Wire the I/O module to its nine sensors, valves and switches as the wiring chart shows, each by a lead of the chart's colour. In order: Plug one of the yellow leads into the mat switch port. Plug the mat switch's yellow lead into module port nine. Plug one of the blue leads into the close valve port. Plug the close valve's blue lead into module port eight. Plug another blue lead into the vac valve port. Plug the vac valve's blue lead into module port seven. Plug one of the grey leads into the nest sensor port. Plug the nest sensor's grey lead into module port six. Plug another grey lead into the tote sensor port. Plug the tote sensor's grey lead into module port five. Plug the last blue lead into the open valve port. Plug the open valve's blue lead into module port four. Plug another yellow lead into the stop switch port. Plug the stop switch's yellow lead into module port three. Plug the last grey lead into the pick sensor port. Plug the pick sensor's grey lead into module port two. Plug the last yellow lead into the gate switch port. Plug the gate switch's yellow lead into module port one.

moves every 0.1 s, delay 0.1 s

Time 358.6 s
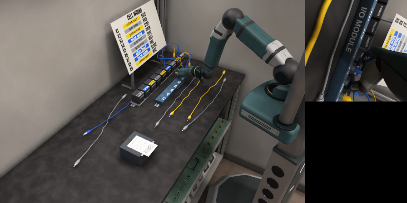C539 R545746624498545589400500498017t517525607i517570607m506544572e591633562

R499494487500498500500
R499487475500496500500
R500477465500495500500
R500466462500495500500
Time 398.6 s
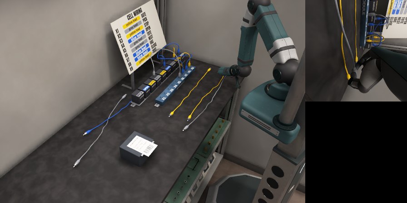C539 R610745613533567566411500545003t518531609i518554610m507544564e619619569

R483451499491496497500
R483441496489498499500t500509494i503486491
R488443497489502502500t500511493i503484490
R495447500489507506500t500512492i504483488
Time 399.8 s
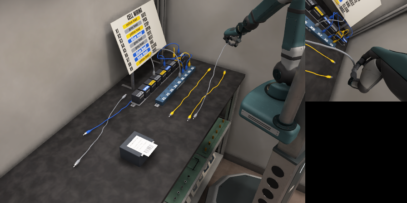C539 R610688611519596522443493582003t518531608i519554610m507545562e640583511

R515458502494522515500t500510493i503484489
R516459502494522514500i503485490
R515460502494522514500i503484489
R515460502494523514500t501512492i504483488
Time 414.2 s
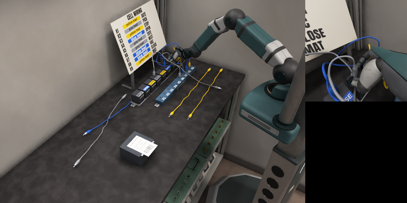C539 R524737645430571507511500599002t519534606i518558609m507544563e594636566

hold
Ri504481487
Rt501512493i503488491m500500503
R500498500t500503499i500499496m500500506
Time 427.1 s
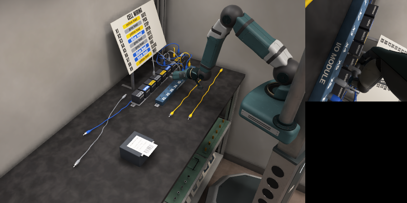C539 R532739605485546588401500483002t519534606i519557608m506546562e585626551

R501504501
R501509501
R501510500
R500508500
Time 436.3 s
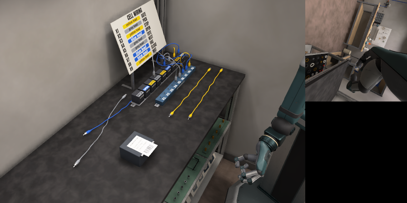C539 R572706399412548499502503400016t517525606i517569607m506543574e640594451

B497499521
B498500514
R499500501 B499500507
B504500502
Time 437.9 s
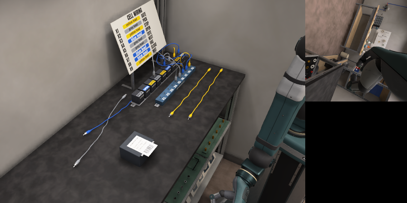C539 R542706365413548495507503400016t517525606i517569607m506543574e608594419

B504500477
R498501500 B508500465
B512500455
B514499446
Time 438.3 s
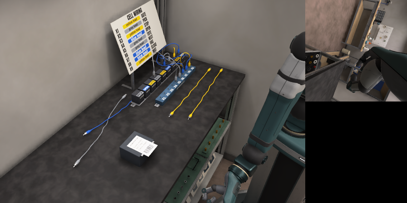C539 R531706373413548504497503400016t517525606i517569607m506543574e602594421

R499499501500500500500 B516499439
B517499433
B519499429
B520498424
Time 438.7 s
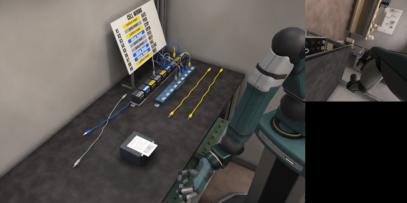C539 R511706394415548521478503403016t517525606i517569607m506543574e590594427

B521498421
B521498421
R500500501 B521498423
B520498425
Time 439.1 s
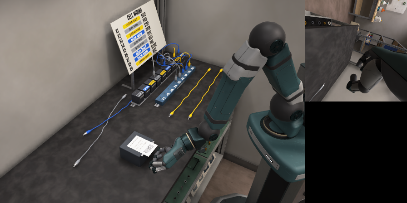C539 R492706424422548541455503411016t517525606i517569607m506543574e577594438

B519499429
B517499435
R501500500 B515499441
B513499449
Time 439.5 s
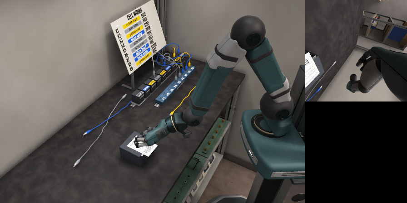C539 R482706452432548555438503421016t517525606i517569607m506543574e568594448

B511499458
R500500500 B508499469
B505499480
R501499499 B502500491
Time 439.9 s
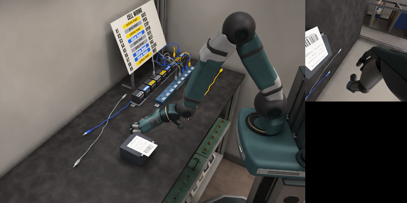C539 R479706465437548561431503427016t517525606i517569607m506543574e564594453

hold
hold
hold
R499500500
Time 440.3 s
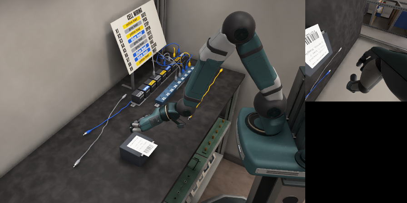C539 R479706466438548561431503428016t517525606i517569607m506543574e564594454

hold
hold
R488503509489507499500
R475505518478515498500
R469507522474518497500
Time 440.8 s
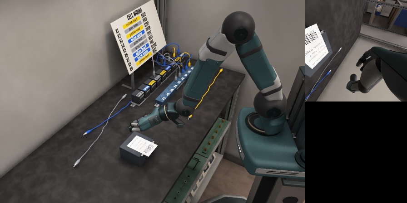C539 R476707469442555560426496433016t517525606i517569607m506543574e562596456

R470506521474518498500
R472505521474518498500
R471504522474519499500
R471505523475519500500
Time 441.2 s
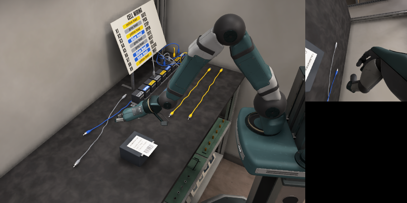C539 R463710477460579547411478461016t517525606i517569607m506543574e556600460

R471505523475519500500
R471505522475520500500
R472506523476520501500
R472506523476520501500
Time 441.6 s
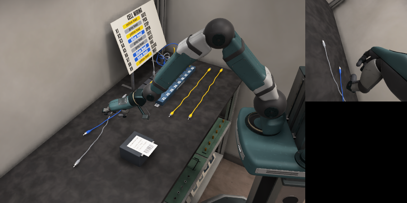C539 R453713485470591527405471494016t517525606i517569607m506543574e551605464

R472506524476521501500
R472507524477521502500
R473510524478521502500
R473518523478521502500
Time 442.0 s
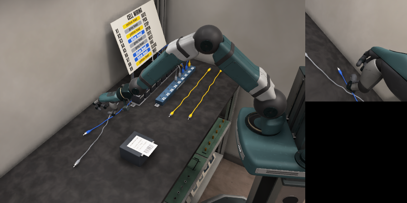C539 R439716495474596499411476538016t517525606i517569607m506543574e542616471

R474526522479521502500
R479532519483517502500
R484535515487514502500
R488536512490511502500
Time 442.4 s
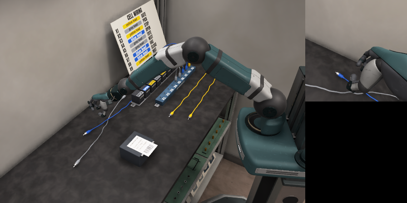C539 R428728502469593479425490566016t517525606i517569607m506543574e534631476

R490536510492509501500
R491535509493508501500
R492532508493508502500
R495520505496505501500
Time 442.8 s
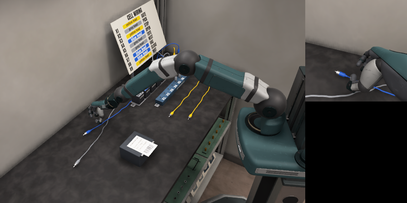C539 R423743506465589472435499576016t517525606i517569607m506543574e529646478

hold
R500500501
hold
R499501499
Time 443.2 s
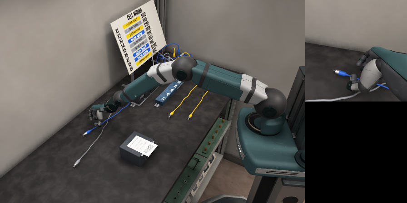C539 R422746507464588470437500578016t517525606i517569607m506543574e528648479

R492507493500499500500
R485514487500497500500
R484518486
R487519489500498501500
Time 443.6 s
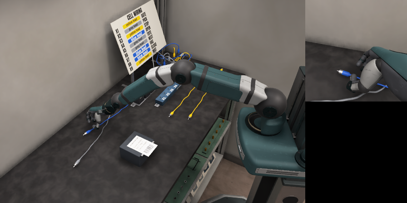C539 R418750503465588470435500576016t517525606i517569607m506543574e526655477

R492518493
R496516496
R499510498
hold
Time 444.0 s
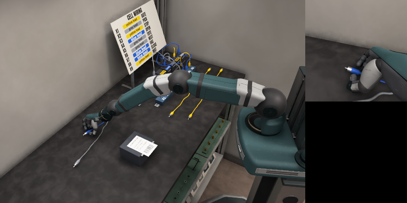C539 R415757500465588469434500575016t517525606i517569607m506543574e525662476

hold
R500502500
hold
Rt500504501i500495501
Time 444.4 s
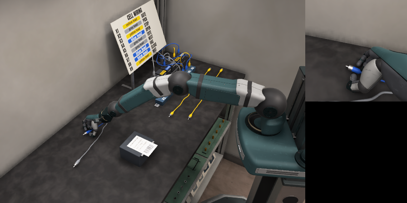C539 R415757500464588469434500575016t517525606i517569607m506543574e525663476

hold
hold
Rt500503500i501495500
Ri501495500
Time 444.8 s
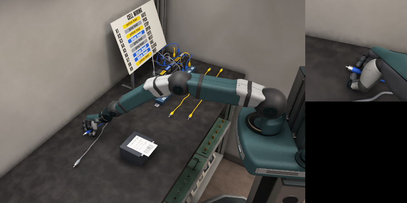C539 R415757500464588469434500575011t518528607i517565608m506543574e525663476

Ri501495500
Rt499497500i500495500
Ri500495500
Ri500495500
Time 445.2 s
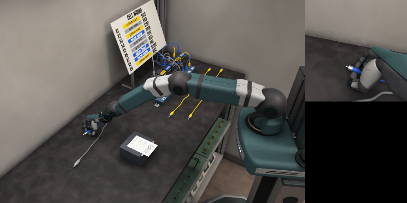C539 R415757500464588469434500575007t518530606i518559608m506543574e525663476

Ri501495500
Ri501495500
Rt500502500i500498499
Rt500509497i501493495m500500498
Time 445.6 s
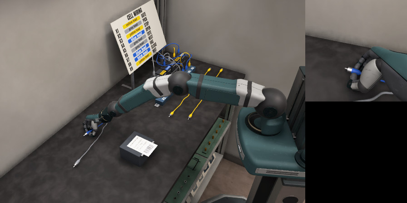C539 R415757500464588469434500575006t518527606i519554608m506543574e525663476

Rt501515494i502488491m500500497
R500499500t501516493i503486490m500500497
R500492501m500500497
R500482501t501515492i503482489m500500497
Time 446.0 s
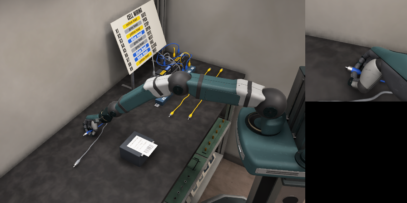C539 R415757500464588469434500575002t518532607i519555608m506543571e525662476

R500472500t500510494i502486492m500500497
R501472500t500506496i502489494m500500497
R500484500t500505496m500500497
Rm500500497
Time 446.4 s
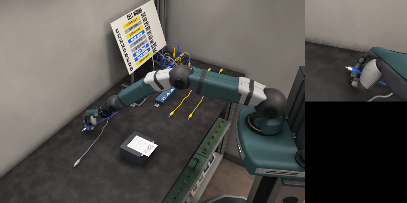C539 R415747500464588469434500575001t518533607i519555609m506543568e526653476

Rm500500497
hold
R501490500m500501498
R503466503
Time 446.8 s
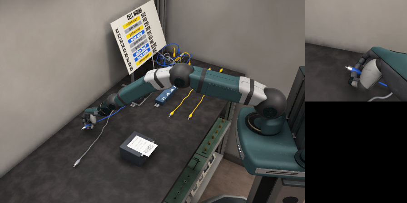C539 R415746500464588469434500575002t519533607i519555609m506543565e526652476

R506445505501499500500
R510437506504497499500t499507495i502488493m500501499
R512439507509493499500t499509494i503486491
R515443508515487498500t500511493i503485490
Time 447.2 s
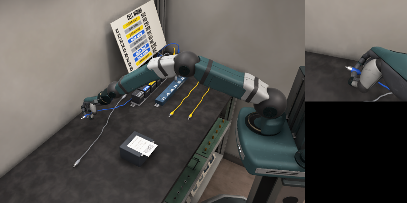C539 R418727502465589471433498574002t519533607i519555609m506545563e530638475

R517448509520484498500t500513491i502483488
R518452510523482498500t501514490i504482487
R518456510524482497500t501515490i504481486
R518458509524482496500
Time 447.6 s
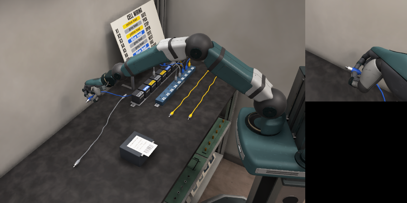C539 R426702508471596493417479551002t518533607i519555609m506545563e542617474

R518459508524483496500i504482487
R518458509524484497500
R519458509525484496500t501514491i504482488
R519458510525484496500t500512492i503483489
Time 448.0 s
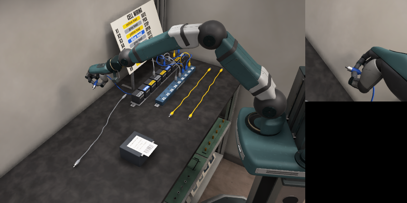C539 R434684513474594521407469519002t518533607i519555609m506545563e552605471

R517458509524486496500
R515457508520489496500
R512458506515492497500t500508494i503487491m500500499
R507461504510495498500t499505496i501489494
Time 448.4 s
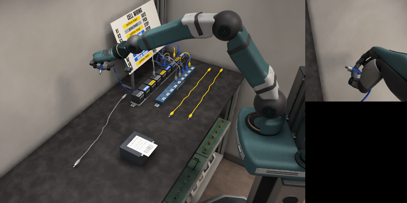C539 R441665517472584546404473491002t518533607i519555609m506545563e562597469

R503465502505497499500
R501468501
R501469501
R501469501500500500500t502506495i494492494m500500501
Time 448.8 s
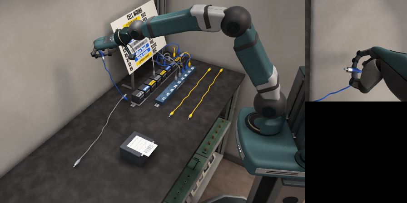C539 R442651518471581550404475486001t516533608i526553609m506545562e566595467

R500475500
R500486500
hold
R500500501
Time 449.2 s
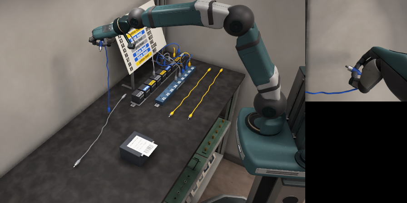C539 R442642518471581550404475486002t518533607i518555609m506545563e567594467

hold
hold
hold
hold
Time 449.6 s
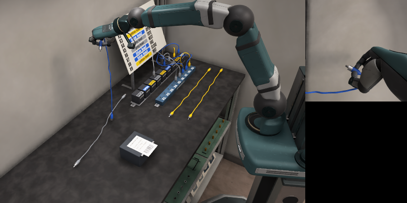C539 R442642518471581550404475486002t518533607i518555609m506545563e567594467

R500500500
hold
hold
hold
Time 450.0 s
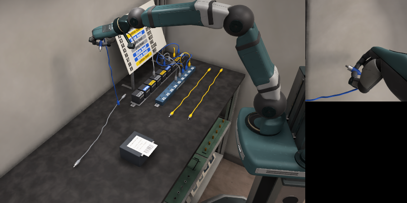C539 R442642518471581550404475486002t518533607i519555609m506545563e567594467

hold
hold
hold
hold
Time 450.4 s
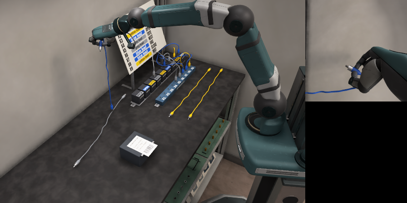C539 R442642518471581550404475486002t518533607i519555609m506545563e567594467

hold
hold
hold
hold
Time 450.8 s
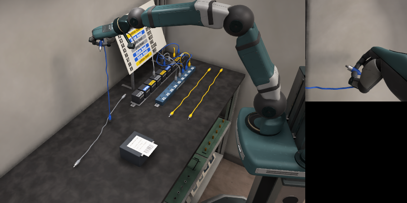C539 R442642518471581550404475486002t518533607i519555609m506545563e567594467

hold
hold
hold
hold
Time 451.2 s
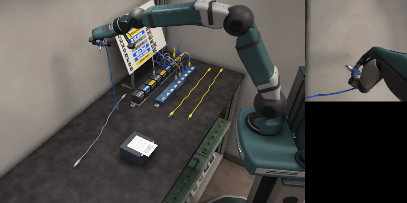C539 R442642518471581550404475486002t518533607i519555609m506545563e567594467

hold
hold
hold
hold
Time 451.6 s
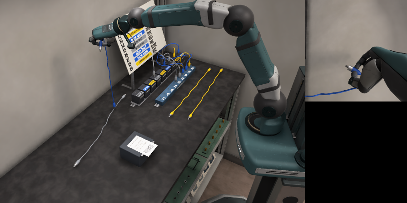C539 R442642518471581550404475486002t518533607i519555609m506545563e567594467

hold
hold
hold
hold
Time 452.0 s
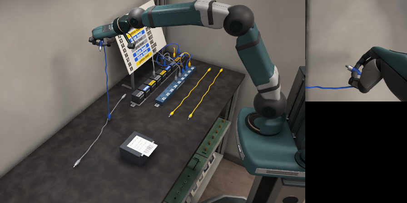C539 R442642518471581550404475486002t518533607i519555609m506545563e567594467

hold
hold
hold
hold
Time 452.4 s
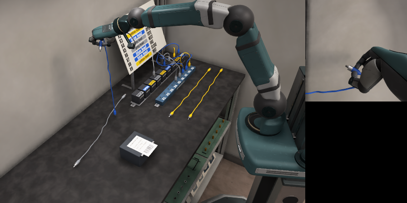C539 R442642518471581550404475486002t518533607i519555609m506545563e567594467

hold
hold
Rt499504496i502488493
hold
